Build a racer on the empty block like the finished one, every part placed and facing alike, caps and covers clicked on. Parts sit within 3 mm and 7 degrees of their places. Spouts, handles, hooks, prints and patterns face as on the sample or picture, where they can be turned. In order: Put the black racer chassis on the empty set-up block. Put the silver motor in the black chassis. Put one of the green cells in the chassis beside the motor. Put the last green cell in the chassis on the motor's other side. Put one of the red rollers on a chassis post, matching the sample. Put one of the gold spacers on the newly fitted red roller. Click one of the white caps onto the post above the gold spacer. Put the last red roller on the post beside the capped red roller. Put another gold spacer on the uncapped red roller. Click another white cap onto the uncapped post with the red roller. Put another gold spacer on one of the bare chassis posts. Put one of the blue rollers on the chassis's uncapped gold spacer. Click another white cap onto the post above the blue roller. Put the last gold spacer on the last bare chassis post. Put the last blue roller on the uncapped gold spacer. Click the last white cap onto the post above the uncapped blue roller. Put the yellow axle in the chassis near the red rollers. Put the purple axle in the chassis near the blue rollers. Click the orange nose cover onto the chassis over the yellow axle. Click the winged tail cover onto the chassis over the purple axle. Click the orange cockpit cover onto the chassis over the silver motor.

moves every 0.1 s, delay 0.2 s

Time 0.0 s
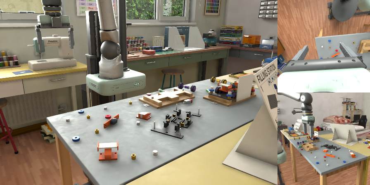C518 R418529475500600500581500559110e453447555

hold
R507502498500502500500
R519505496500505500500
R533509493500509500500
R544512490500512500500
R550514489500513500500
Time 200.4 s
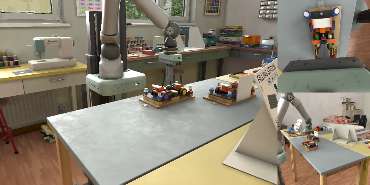C518 R538567507500600500439500579000e471456531

R500476500500500500540
R500488499500500500520
R500497500
hold
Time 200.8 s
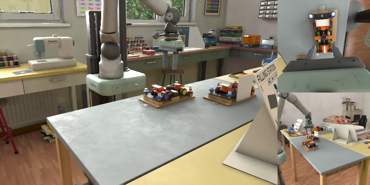C518 R538553507500600500439500579060e467451542

hold
hold
hold
hold
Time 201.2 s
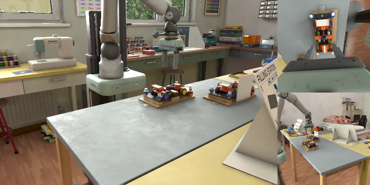C518 R538554507500600500439500579060e467451541

hold
hold
hold
hold
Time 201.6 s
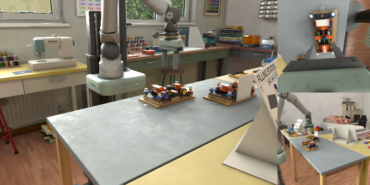C518 R538554507500600500439500579060e467451541

hold
hold
hold
hold
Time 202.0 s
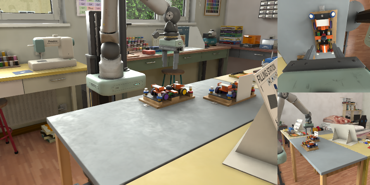C518 R538554507500600500439500579060e467451541

done
